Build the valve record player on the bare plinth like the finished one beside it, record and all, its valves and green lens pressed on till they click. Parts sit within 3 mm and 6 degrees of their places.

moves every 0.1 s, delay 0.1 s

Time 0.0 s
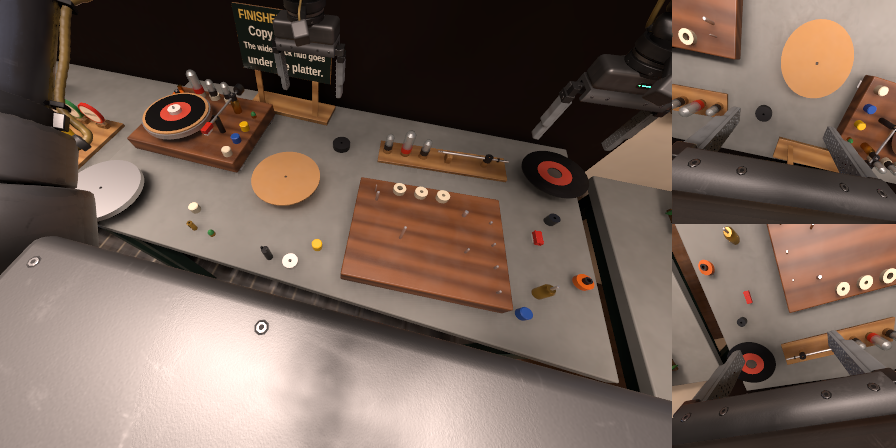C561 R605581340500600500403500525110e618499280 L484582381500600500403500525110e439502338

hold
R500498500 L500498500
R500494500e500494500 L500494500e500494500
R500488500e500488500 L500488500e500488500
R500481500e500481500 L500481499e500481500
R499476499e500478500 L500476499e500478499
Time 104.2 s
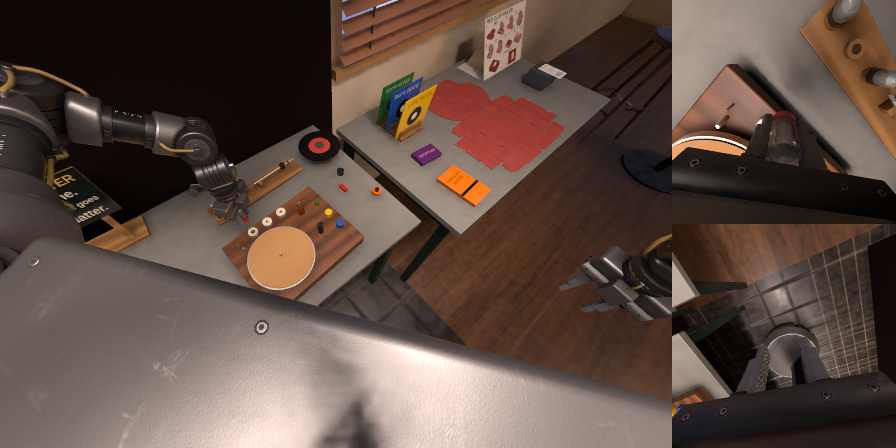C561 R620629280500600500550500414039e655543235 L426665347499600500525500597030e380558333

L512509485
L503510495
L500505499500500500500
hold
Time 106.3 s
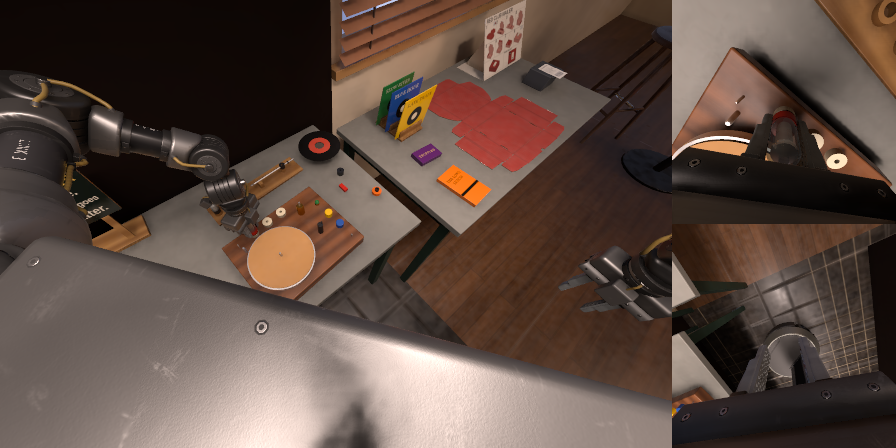C561 R620629280499600500550500414039e655543235 L431672342500600499533501594030e384563335

L500509500
L500510499
L500511499
hold
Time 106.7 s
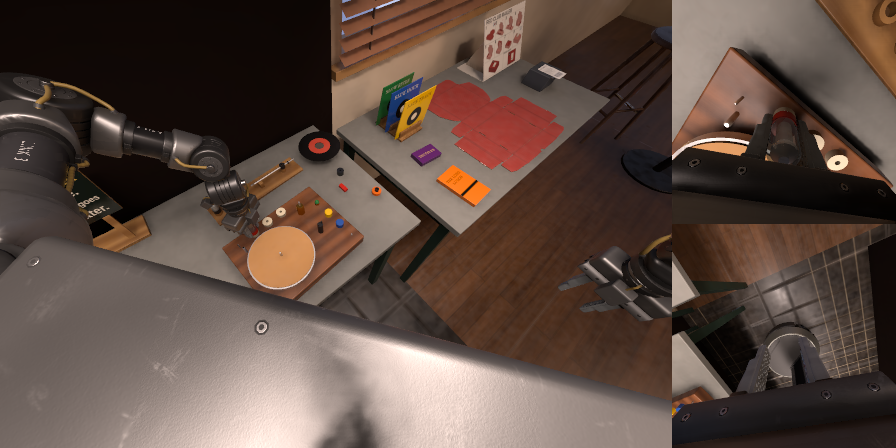C560 R619630281499600500550500414039e655543236 L431673343500600500533500594030e384564336

L500508499
L500505499
L500501499
L500498499
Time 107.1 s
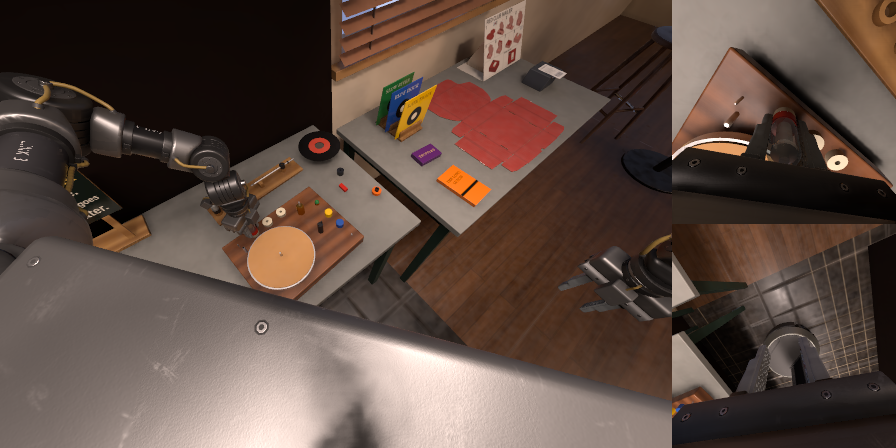C560 R620630280499600500550500414039e655543236 L431673342500600500533500594030e384564335

hold
hold
hold
L500499499500500500500
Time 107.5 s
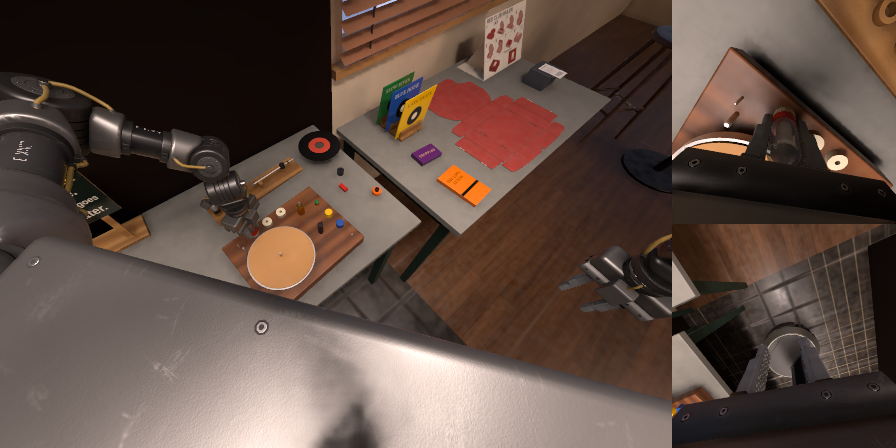C561 R620629280500600500550500414039e655543235 L431672342500600500533500594030e384564335

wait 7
L500499499500500500514
hold
hold
L500500500
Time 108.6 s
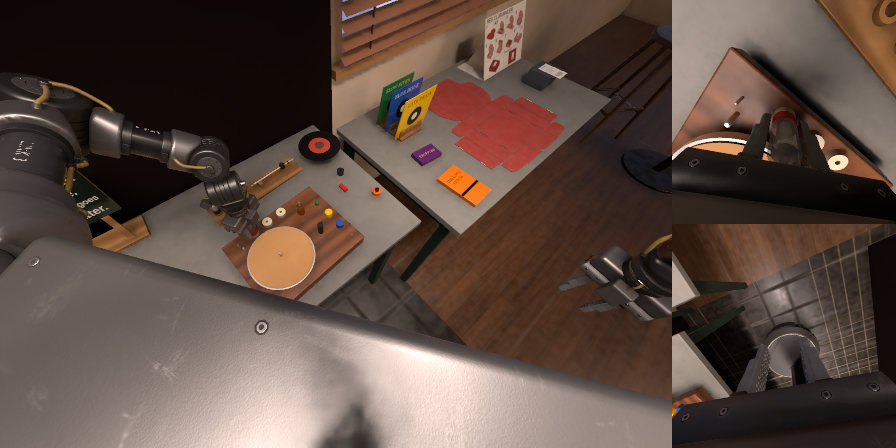C561 R620629280500600500550500414039e655543235 L431672342500600500533500594042e384564335

hold
L500494501
L500483501499500500500
L499468501
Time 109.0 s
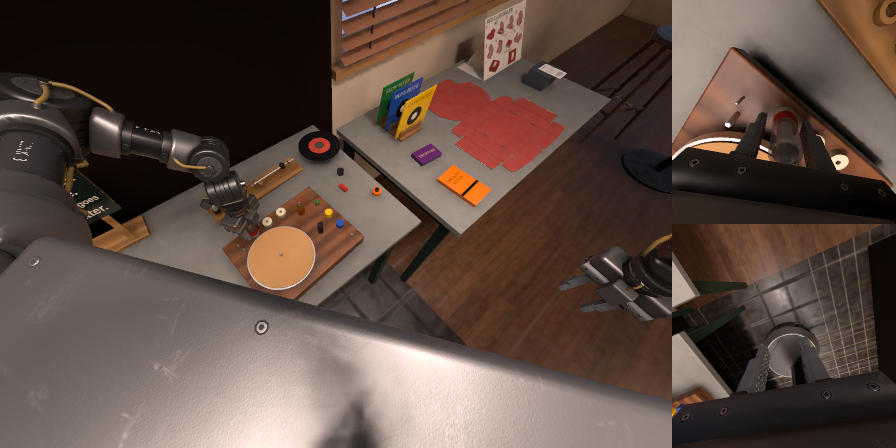C561 R620629280500600500550500414039e655543235 L431672342500600500533500594044e384564335

L497457501
L485459509
L468474521
L453494531e474490480
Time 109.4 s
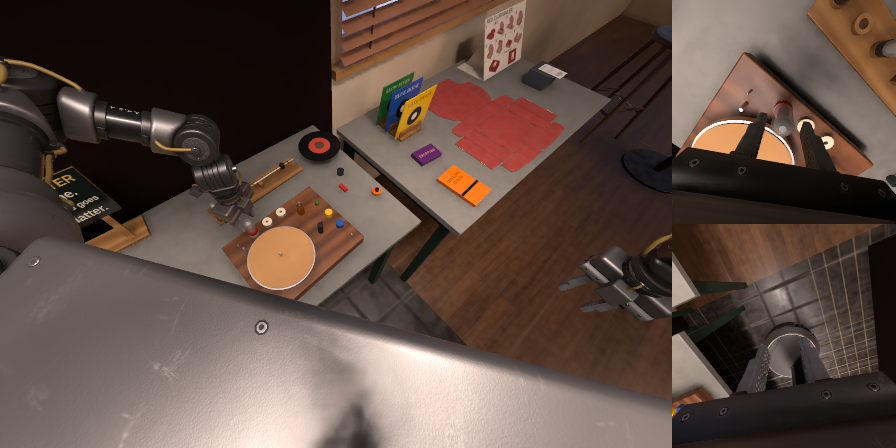C561 R619629280499600500550500414039e655543236 L429658343500600499533501594044e379555333

L446507535e480497483
L445514536e485501486
L445516537e490504490
L449516534e497505497
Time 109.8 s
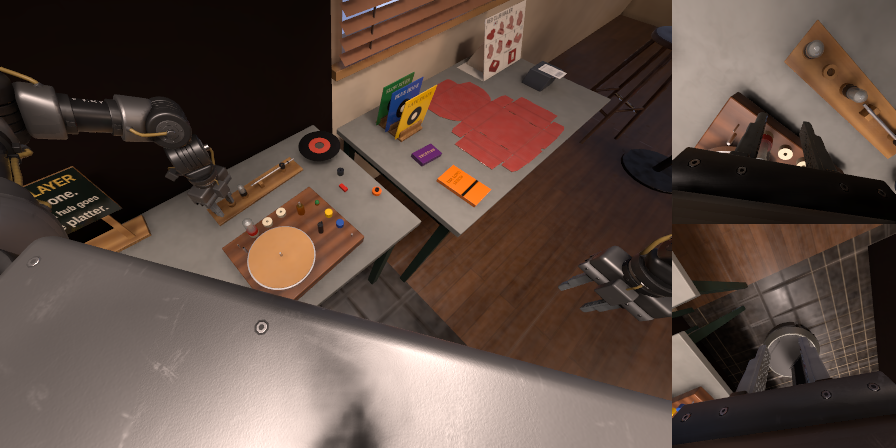C561 R620630280500600500550500414039e655543235 L411658355500600499533501594044e371553326

L455514530
L469514521
L485517510
L496515502
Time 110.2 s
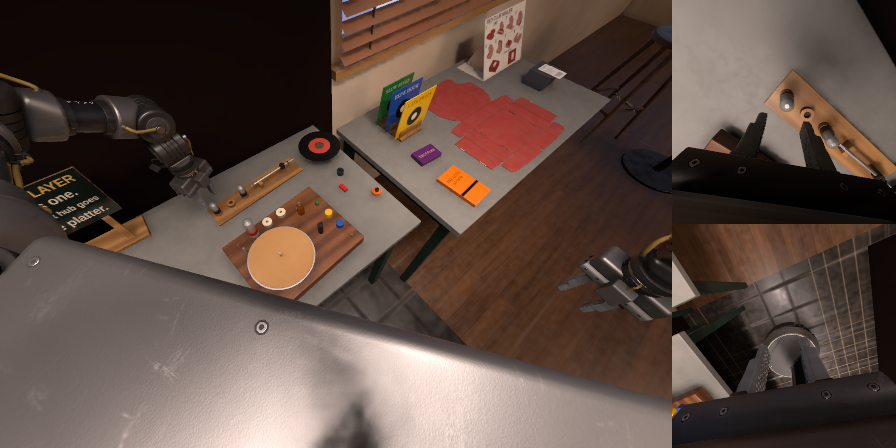C561 R620630280499600500550500414039e655543235 L393664367500600499533501594044e371556326

hold
hold
hold
L500500500
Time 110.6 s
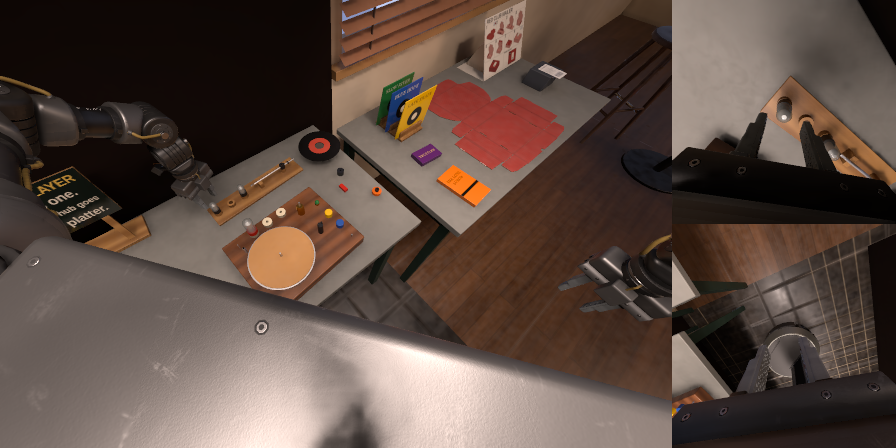C561 R620630280499600500550500414039e655543235 L392668368500600499533501594044e372558327

L499502500
L499511500
L500520500
L500527500
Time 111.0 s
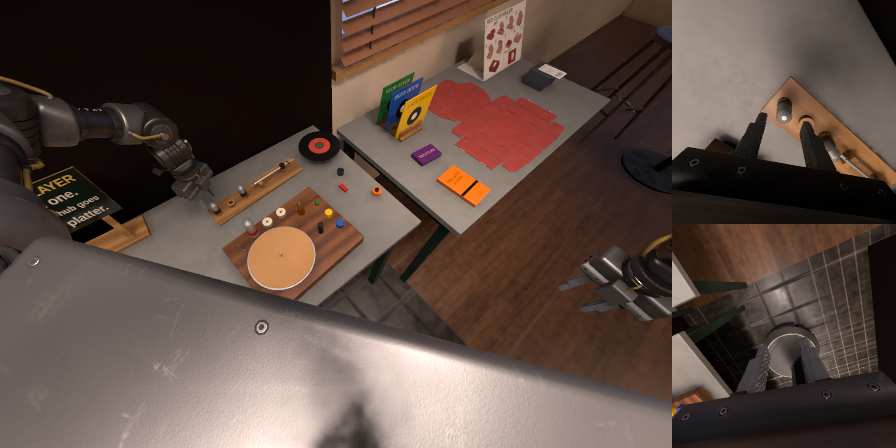C561 R620630280500600500550500414039e655543236 L392669368500600499533501594044e372559327

L501528500
L500525500
L500519500
L500511500
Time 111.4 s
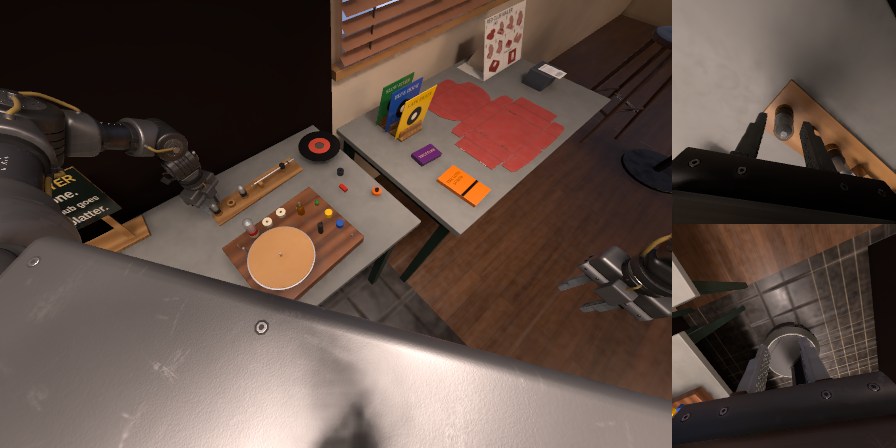C561 R620630280500600500550500414039e655543235 L392679367500600499533501594044e376565329

L500506499501501500460
L500502500501501500460
L500501500500500500460
L500501500500500500467
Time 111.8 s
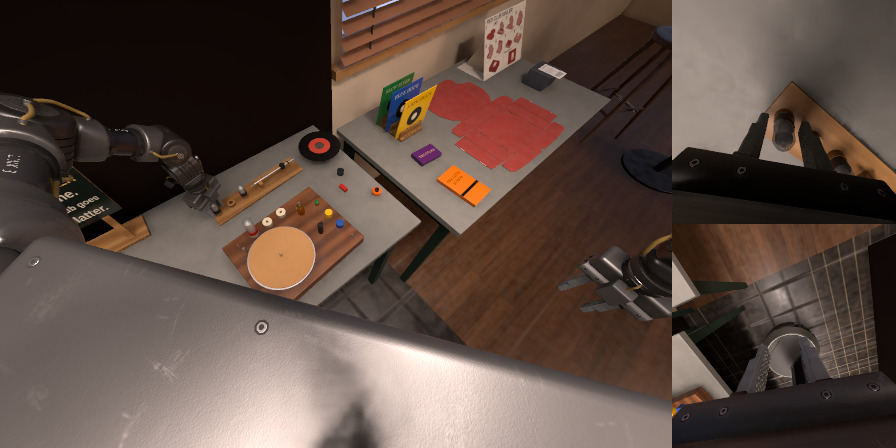C561 R620630280499600500550500414039e655543235 L392683368500600499534501594033e376567329

hold
L500500500500500500500
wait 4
L500489500
L504478499
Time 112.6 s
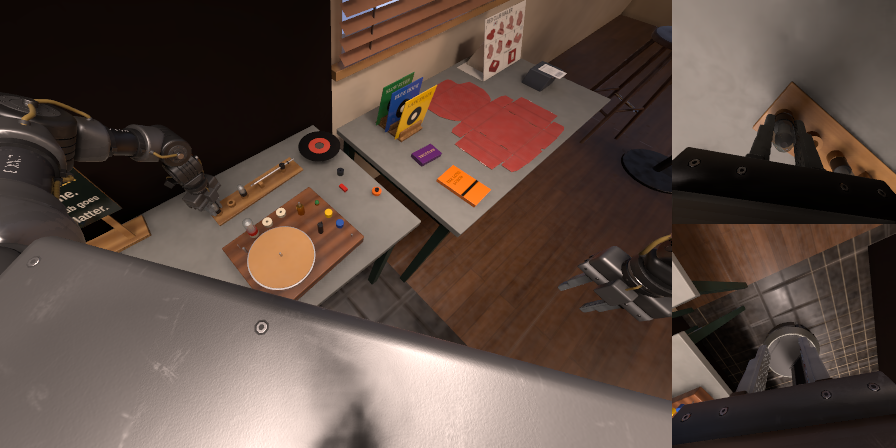C561 R620630280499600500550500414039e655543235 L392683368500600499533501594024e377567329

L520472493500498500500
L540475486500496500500e499484502
L558479481500494500500e508488509
L566481479500493500500e517492515
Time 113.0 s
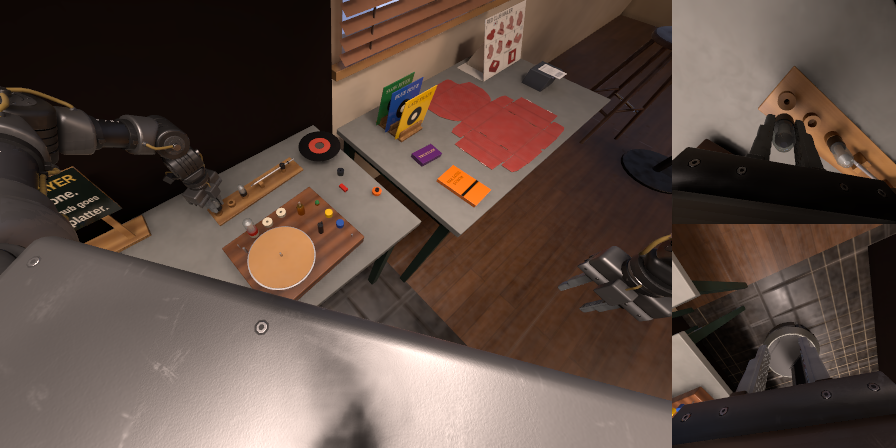C561 R620629280500600500550500414039e655543236 L399674365500600500531500595024e375562328

L570483477499493500500
L567484477499493500500
L564487478499494500500
L555490481500494500500
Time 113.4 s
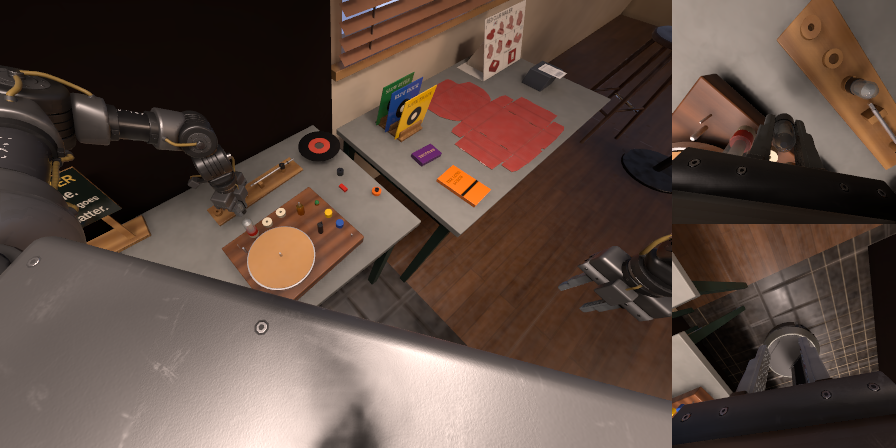C561 R620630280499600500550500414039e655543235 L424667357499600500522501597024e382560334

L538500487
L521509493500498499500e516506508
L507510498
hold
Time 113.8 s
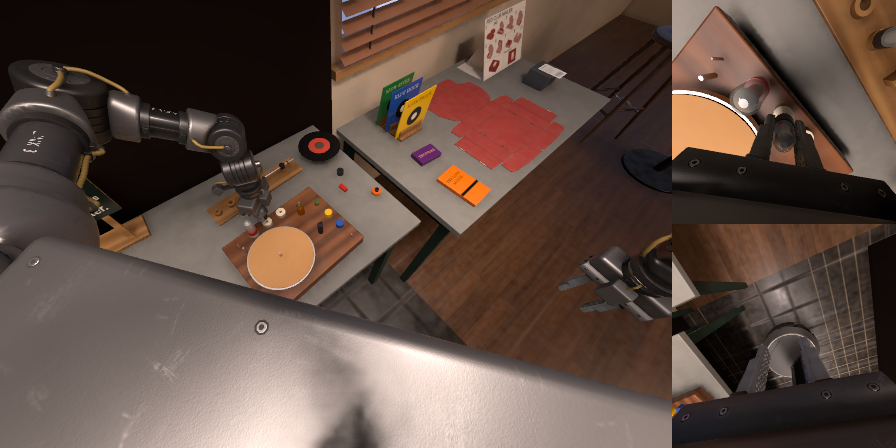C561 R619630280499600500550500414039e655543236 L440666351499600500517501599024e391562340

hold
hold
L500500499
L500501499
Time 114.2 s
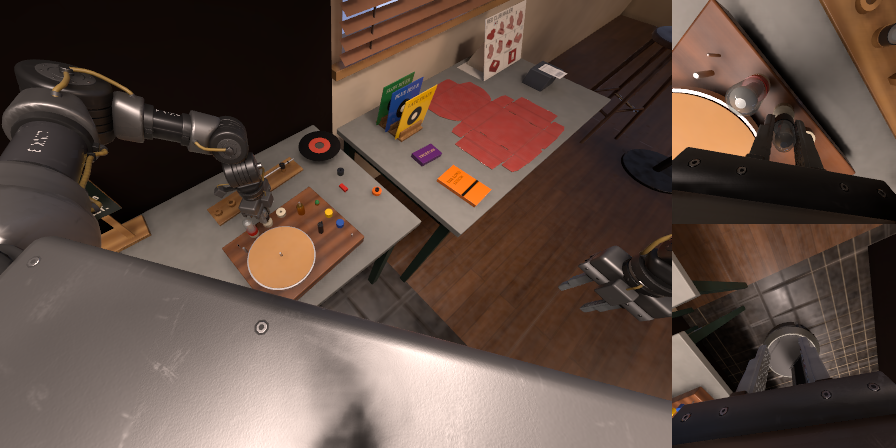C561 R620629280500600500550500414039e655543235 L441667351500600500517500599024e393562340

L499503499
L499505500500500501500
L499506500
L500506500
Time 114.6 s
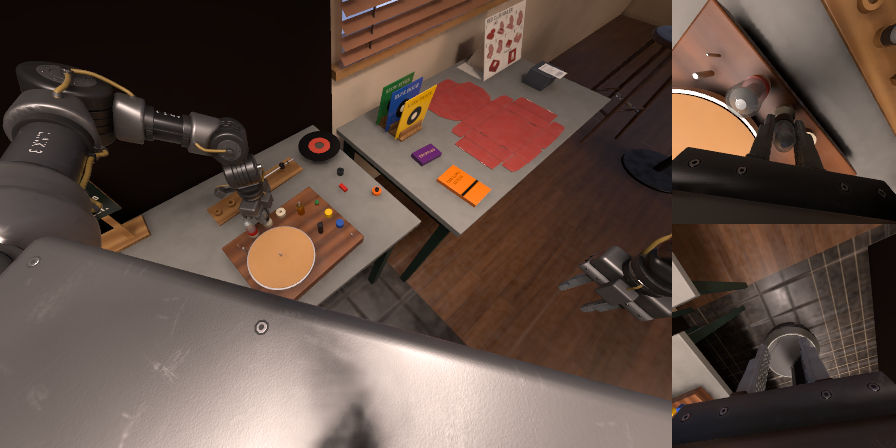C561 R620629280499600500550500414039e655543235 L441668351500600499517501599024e393563340

L500506500
L500506500
L500505500
L500504500
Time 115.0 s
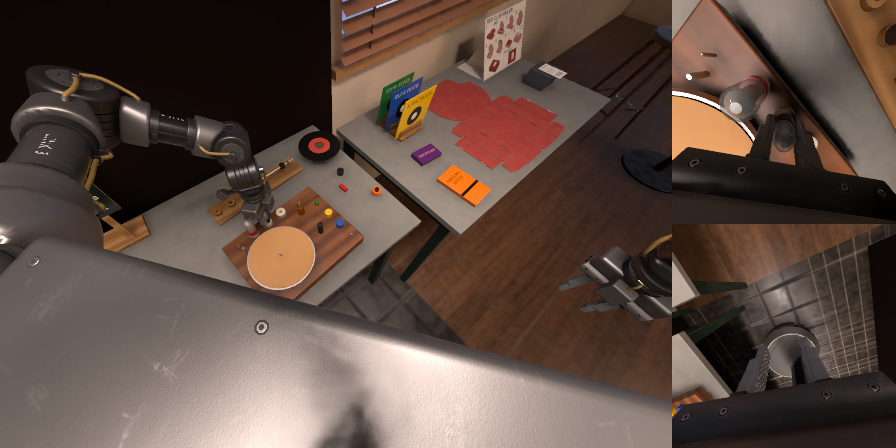C561 R620629280499600500550500414039e655543235 L441671351499600499517501599024e393565340

hold
hold
hold
L500503500
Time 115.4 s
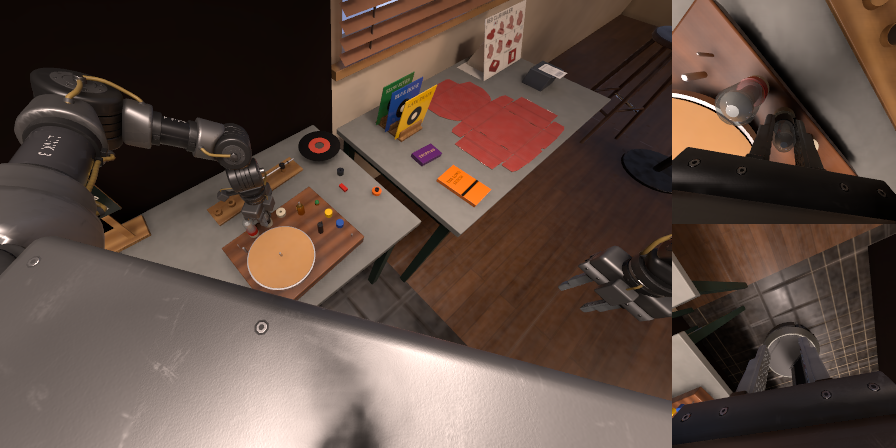C561 R620629280499600500550500414039e655543235 L441672351499600500517501599024e394565340

L499506500
L499508499
L499510499
L499511499
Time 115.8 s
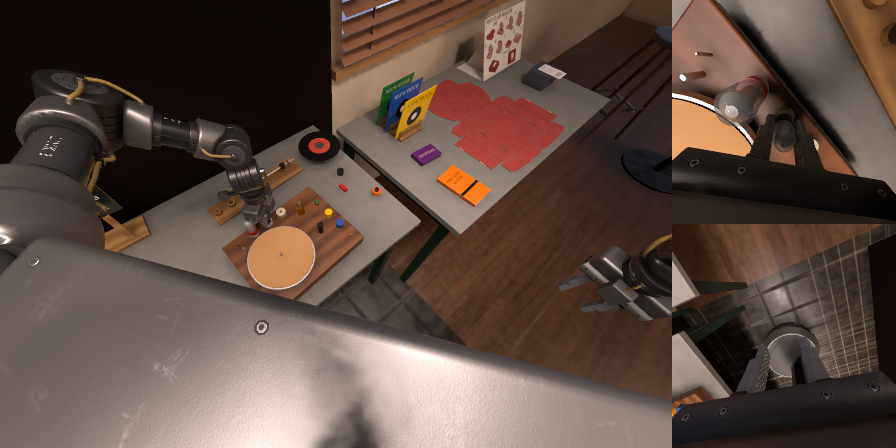C560 R619629281499600500550500414039e655543236 L441672352499600500517500599024e394566341

hold
L499508499
L499504499
L499501499
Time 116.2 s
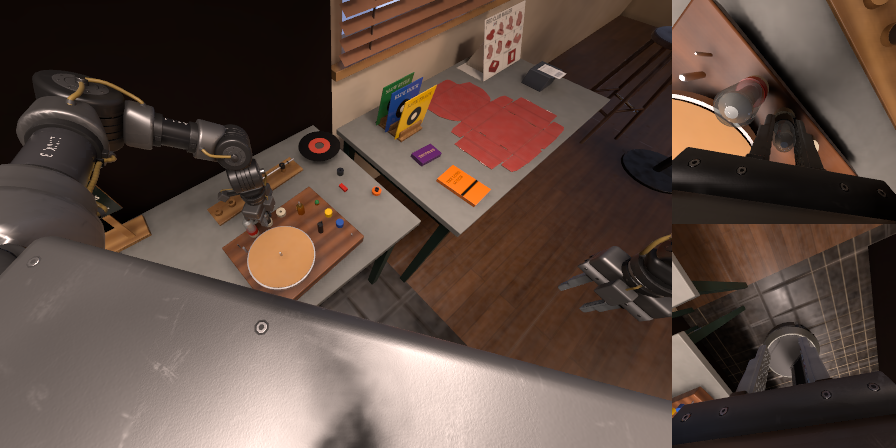C560 R619630281499600500550500414039e655543236 L441673352499600500517500599024e394566341

L499498499
hold
hold
hold
L500499499500500500500
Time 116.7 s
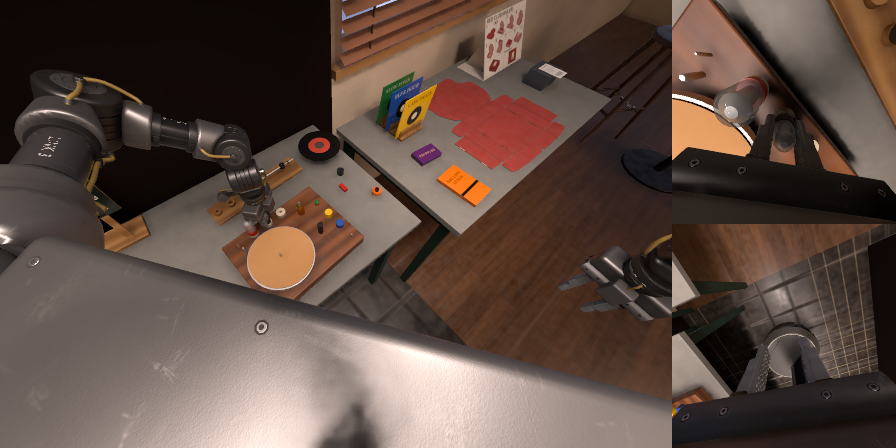C561 R620629280499600500550500414039e655543235 L441672351499600500517500599024e393566340

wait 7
L500500499500500500514
hold
hold
hold
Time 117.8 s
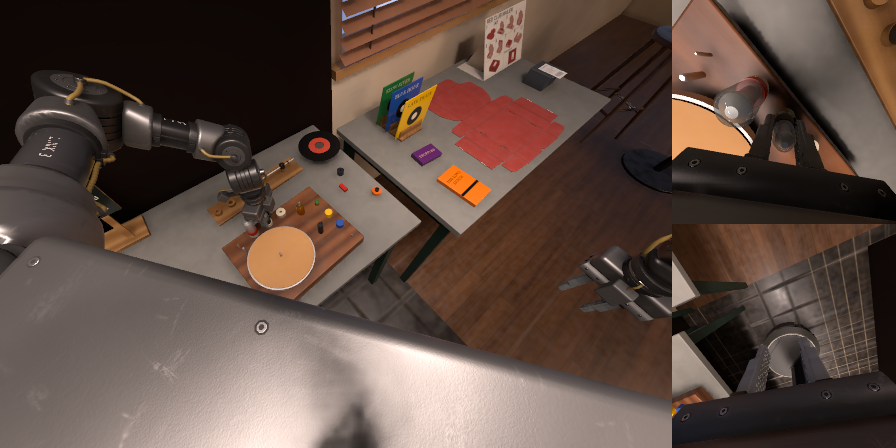C561 R620629280499600500550500414039e655543235 L441673351499600500517500599033e394566340

hold
L499492501
L499481500499500500500
L497465499
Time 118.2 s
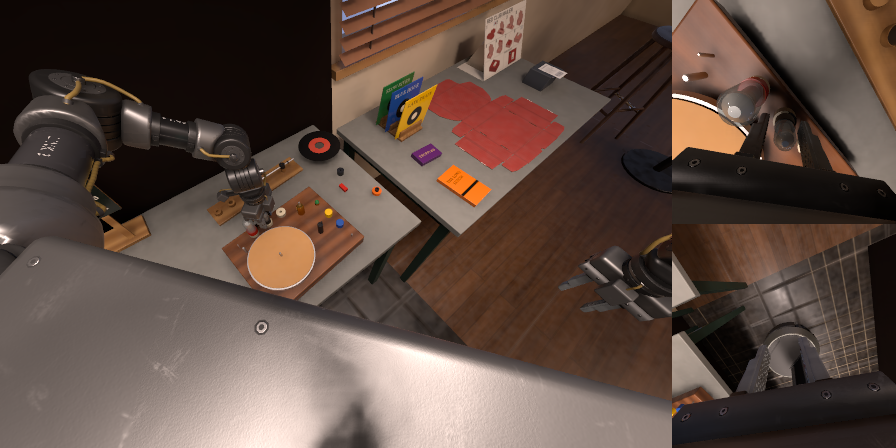C561 R620629280499600500550500414039e655543235 L441671351499600500517500599038e393566340

L493452496
L485443492
L475441486e466462482
Re500499500 L465445480500502500500e459465473
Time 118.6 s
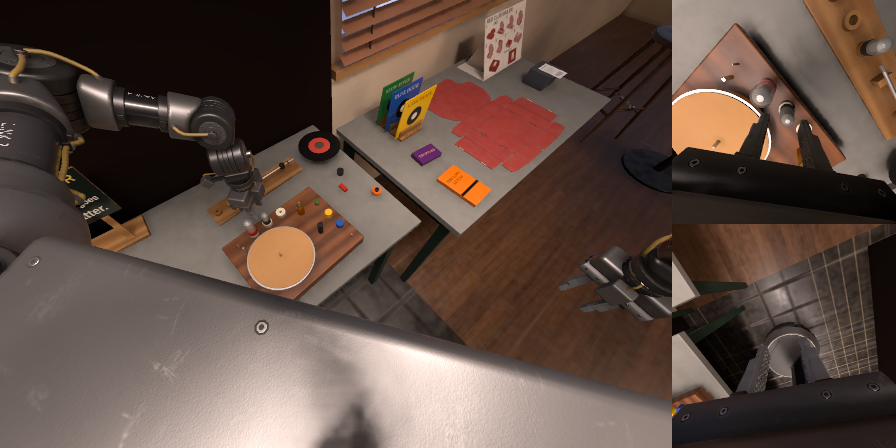C561 R619629280499600500550500414039e655543235 L437652349500600500517500599038e387556338

L456452475499503500500e454471464
L453461472499503500500
L454469473499502500500
L463478478500502500500
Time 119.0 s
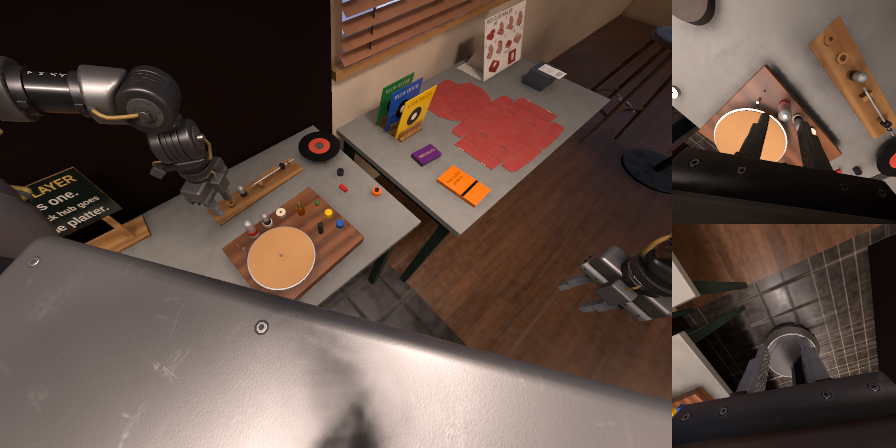C561 R620630280499600500550500414039e655543236 L421635340500600500520500598038e370545325

L473485485e475493470
L484492491e488493483
hold
hold
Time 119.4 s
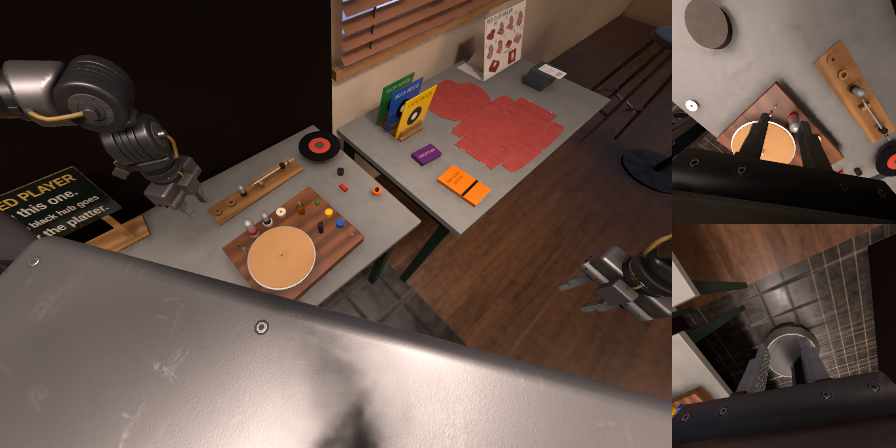C560 R620629280500600500550500414039e655543236 L411629335500600500521500598038e359542313

hold
L500500500
B501500500
B509500497
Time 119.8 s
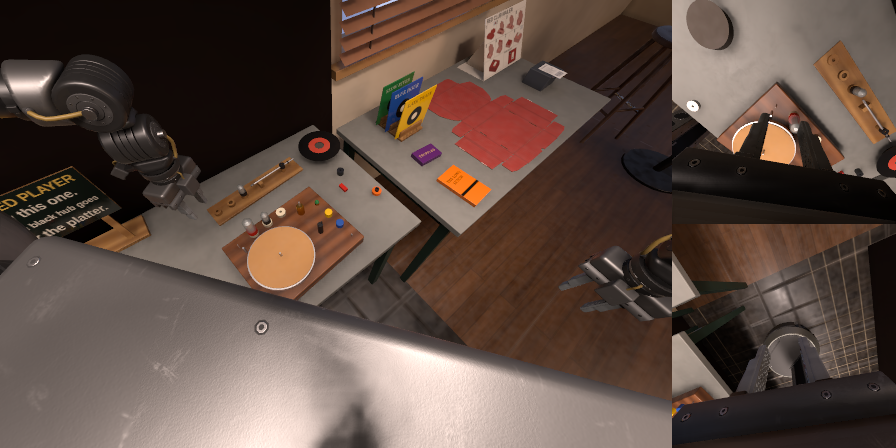C561 R620629280499600500550500414039e655543235 L411629334500600500521500598038e359541313

B523500492
B538500487
B550499484
B558499481
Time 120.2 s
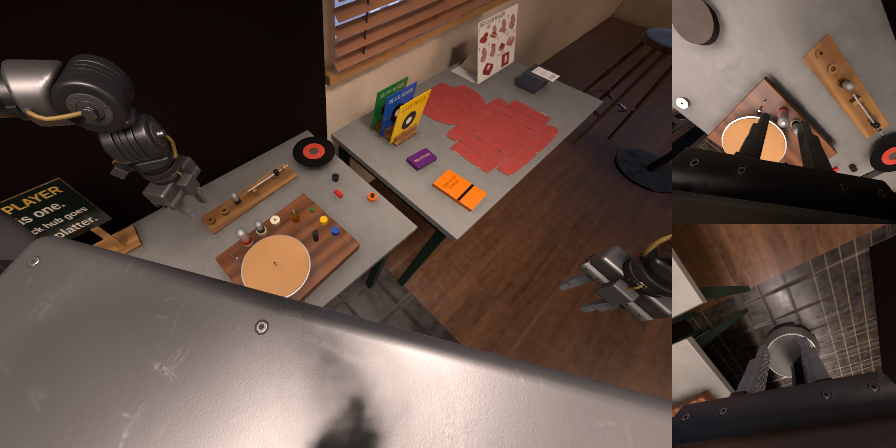C560 R620629281500600500550500414039e655543235 L412629335500600500521500598038e358541311

B562499479
B561499481
B555499482
B545499485
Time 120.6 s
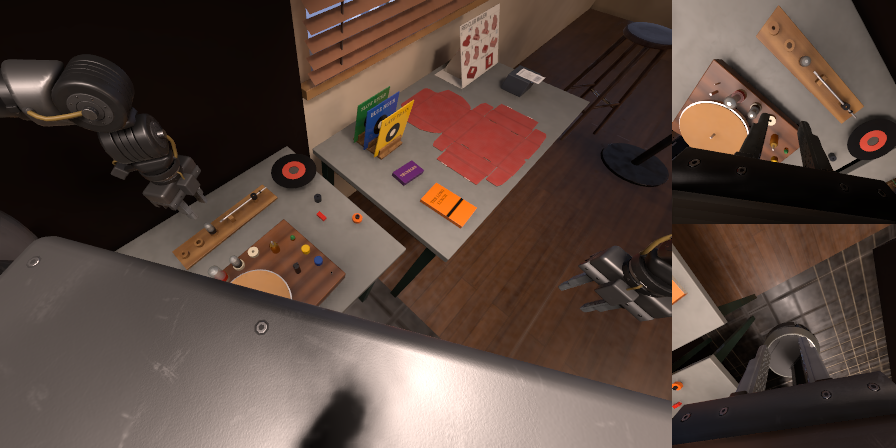C561 R619629280499600499550500414039e654543233 L411629334500600499521501598038e358541308

B532499489
B516500495
B505500503
B500500511
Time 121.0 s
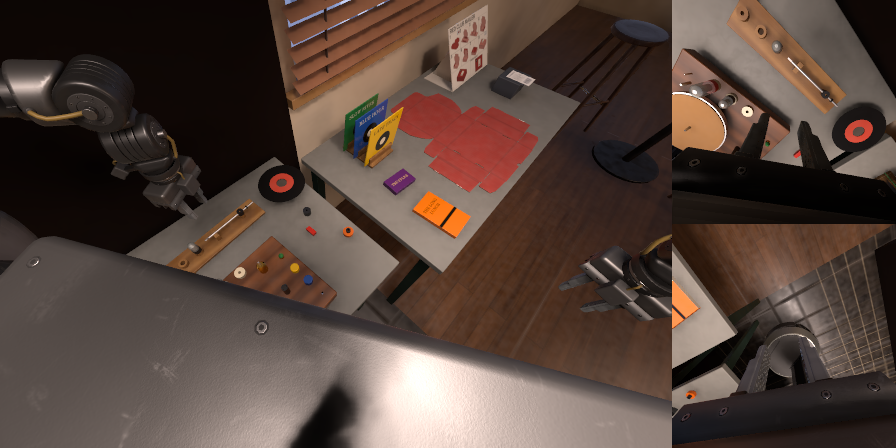C561 R619630280499600499550500414039e654543233 L411629334500600499521501598038e358541311

B499500521
R499500501 L499500500 B499500531
B500500540
B501500548
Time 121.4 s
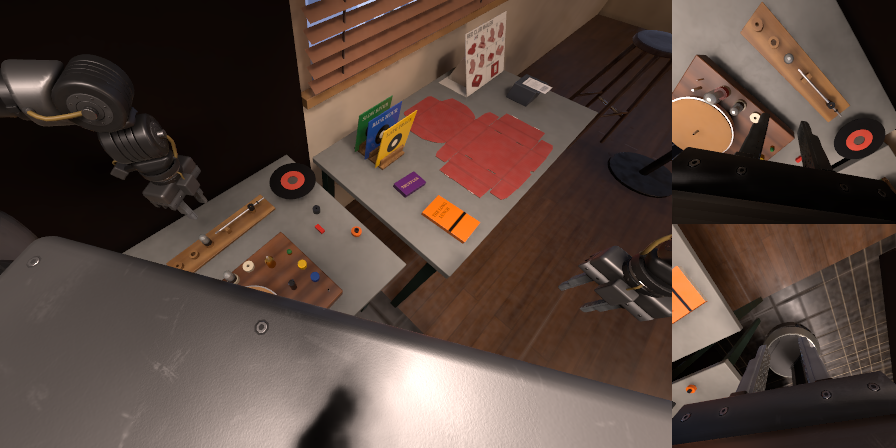C560 R619629281499600500550500414039e655543233 L411629335500600500521500598038e360541315

R499499501 L499500500 B500500556
L498500498 B500500563
B500500570
B500500575
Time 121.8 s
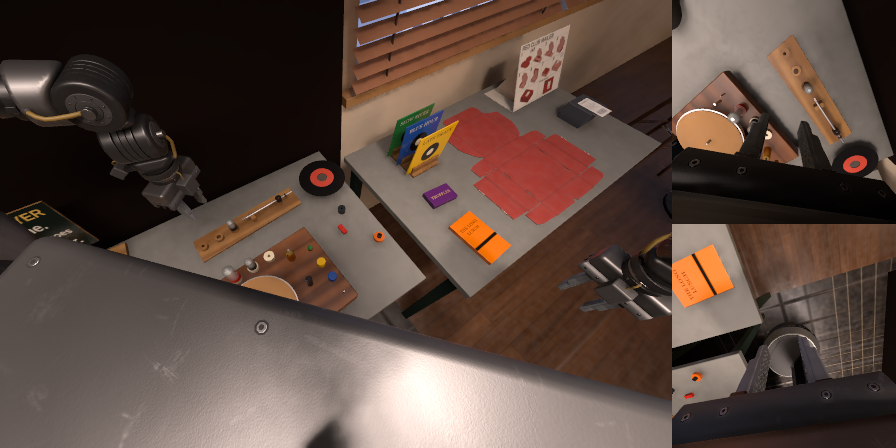C560 R619629281499600500550500414039e655543232 L411629334500600500521500598038e361541316

B500500579
R500500501 L500500500 B500500583
B500500585
B500500586
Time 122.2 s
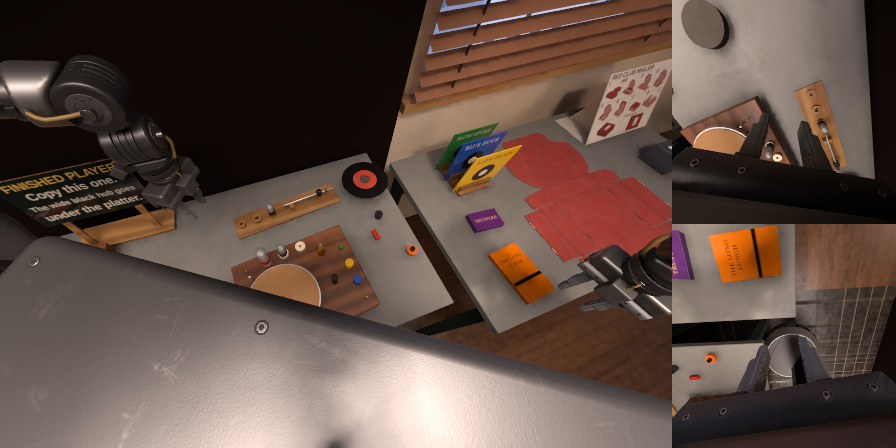C561 R619629281499600500550500414039e655543231 L411629334500600499521501598038e361541316

B500500585
B500500584
B500500582
B500500578
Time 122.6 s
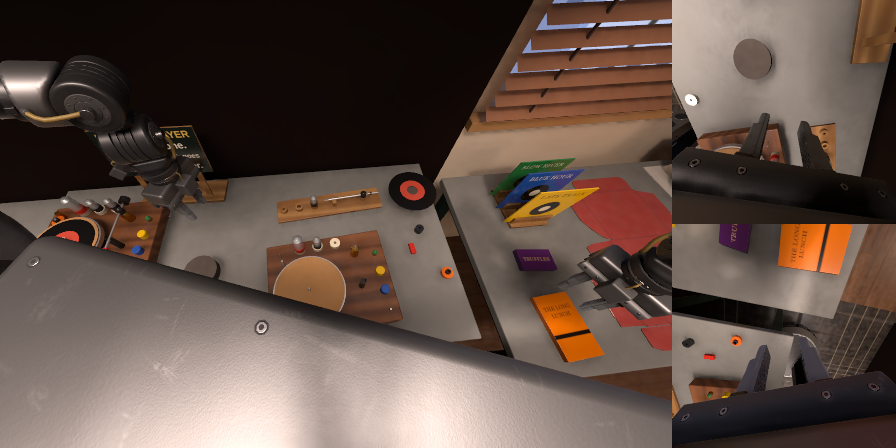C561 R619629281500600500550500414039e655543231 L411629334500600500521500598038e361541316

B500500574
B500500567
B500500561
B500500553
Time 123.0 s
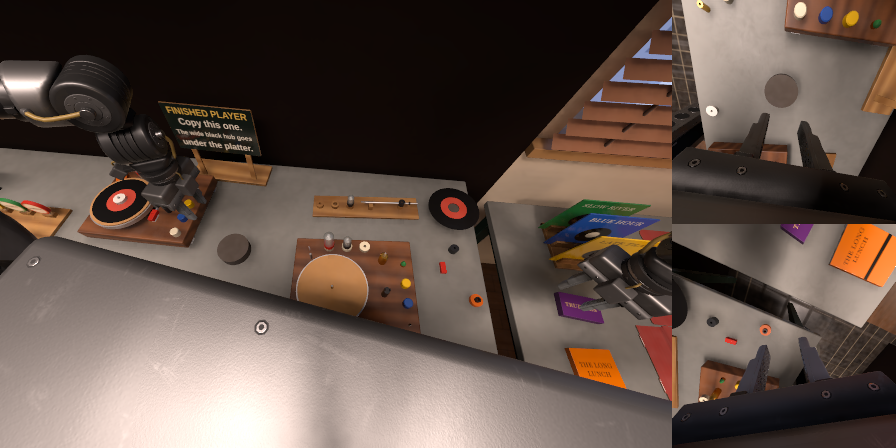C561 R619629281500600500550500414039e655543232 L411629334500600500521500598038e361541315

R501501499 L501499500 B500500545
B500500536
B500500527
R501500499 L501500500 B500500516
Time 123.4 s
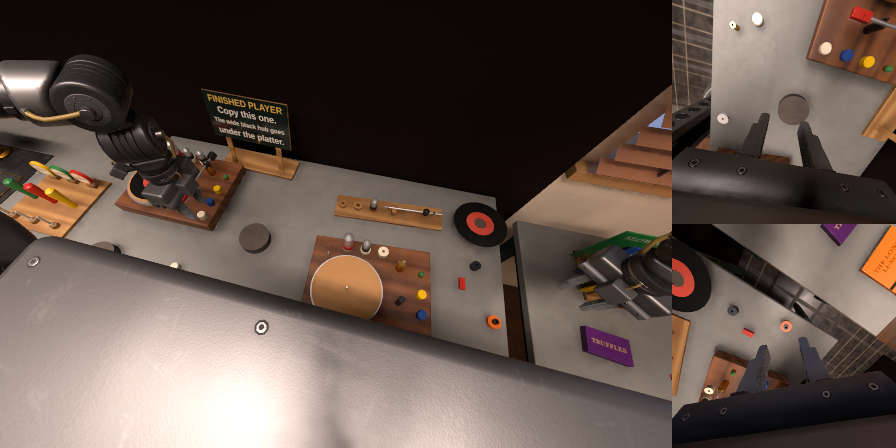C561 R619629281500600500550500414039e655543234 L411629334500600500521500598038e360541313

R501500498 L502500501 B500500507
hold
hold
hold
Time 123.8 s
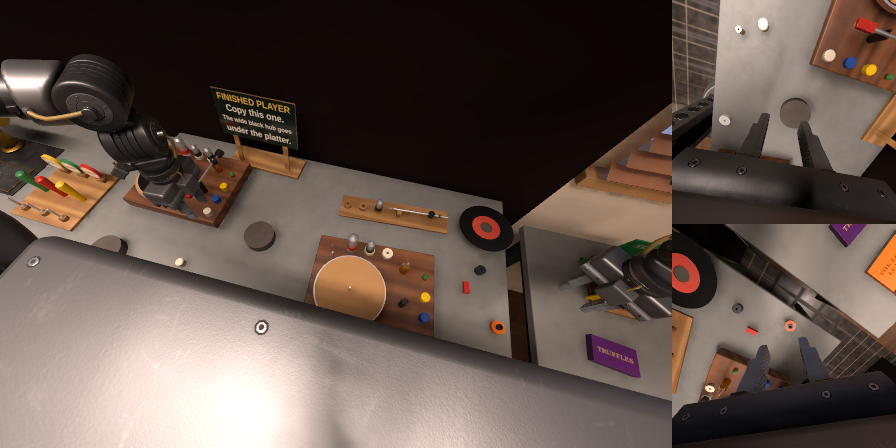C561 R620629280500600500550500414039e655543235 L411629335500600500521500598038e359541313

hold
hold
L494507496500500500494
L488515490
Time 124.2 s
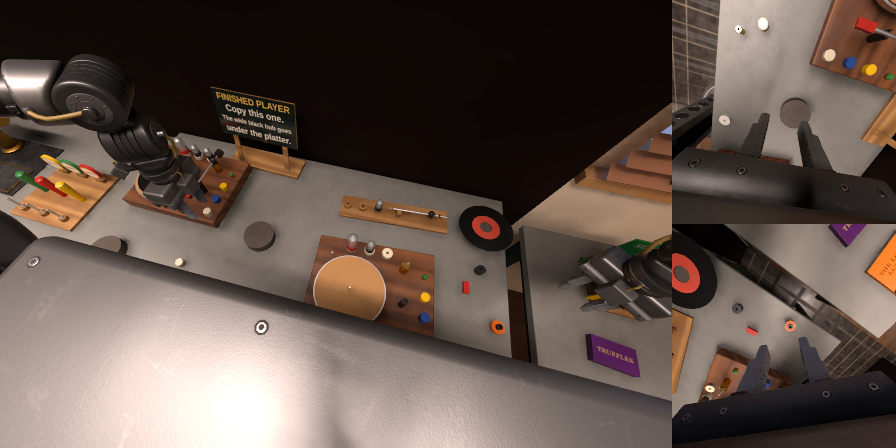C561 R620629280500600500550500414039e655543235 L411629334500600500521500598038e359541313

L479526483
L472534478500501500500
L466542473
L463546470
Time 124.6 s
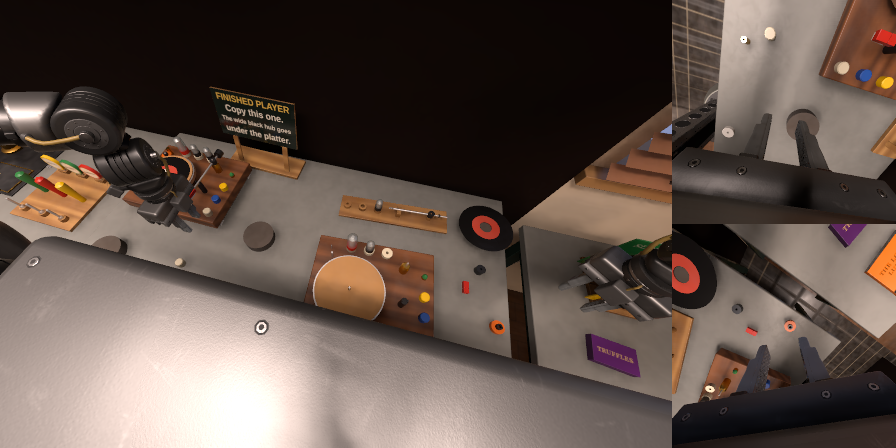C561 R619629280499600500550500414039e655543235 L403640328500600499522501598032e354547306

L462547469
L463546470500501500500
L463547470
L463546471501501500500
